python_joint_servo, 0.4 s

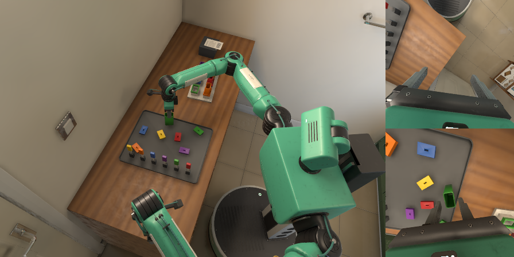R joints 80 75 -77 103 -92 94 28, 529 -483 931, -1 0 -100, -1 -100 0, 43. L joints 109 29 -92 88 106 -97 60, 618 117 1092, 0 0 -100, 0 100 0, 110. Torso joints 574. Base. Camera 558 349 2052, -11 -54 -84, -99 11 6
right.servo_j([1.399, 1.318, -1.346, 1.797, -1.601, 1.641, 0.487])
right.gripper.move(0.043)
left.servo_j([1.901, 0.501, -1.614, 1.530, 1.855, -1.697, 1.041])
left.gripper.move(0.110)
torso.move(0.574)
base.move(0.000, 0.000, 0.000)

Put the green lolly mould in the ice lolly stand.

right.servo_j([1.358, 1.320, -1.359, 1.801, -1.624, 1.580, 0.488])
